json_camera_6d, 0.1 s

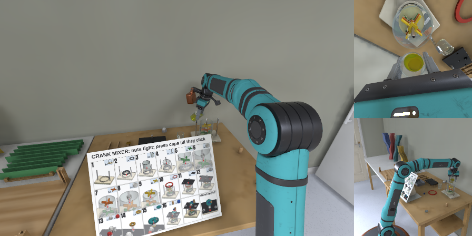R 139 -16 992, -19 81 55, -47 41 -78, 51. Base. Camera 1393, -1 -88 -47
{"arm": {"position": [0.139, -0.016, 0.992], "rotation": [0.859, 0.409, -0.306, -0.473, 0.410, -0.779], "gripper": 0.051}, "base": [0.000, 0.000, 0.000]}

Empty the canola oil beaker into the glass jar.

{"arm": {"position": [0.139, -0.016, 0.992], "rotation": [0.807, 0.553, -0.208, -0.481, 0.412, -0.774], "gripper": 0.041}, "base": [0.000, 0.000, 0.000]}
